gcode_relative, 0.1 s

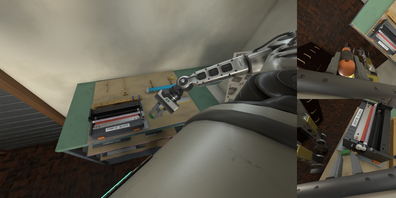R 281 -216 69, 12 72 -68, 95 11 28, 21. L 336 249 370, 0 0 -100, 0 -100 0, 33. Base. Head -38 51. Camera 100 -46 502, 50 -38 -78, -61 -79 0

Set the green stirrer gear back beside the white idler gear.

T1 G91 G1 X-0.1 Y-0.5 Z1.8 A0.8 B6.7 C-4.6 S0.0
T2 G91 G1 X0.0 Y0.0 Z0.0 A0.0 B0.0 C0.0 S0.3
